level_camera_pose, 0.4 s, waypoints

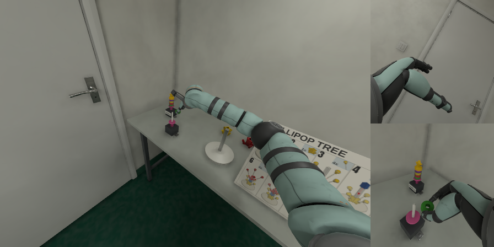R -6 340 597, -48 86 19, 35 -1 94, 14, tips 12 21 104, 13 58 105, 5 38 53. L -505 206 -149, 9 0 100, 91 41 -8, 81, tips 13 10 103, 18 -89 104, 3 -89 105. Base. Head -24 24. Camera 506, 5 58 82, 100 -9 0
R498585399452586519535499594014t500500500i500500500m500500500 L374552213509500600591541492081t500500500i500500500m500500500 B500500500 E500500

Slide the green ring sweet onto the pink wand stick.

R491586402452586519535499594000t501512497i502489497
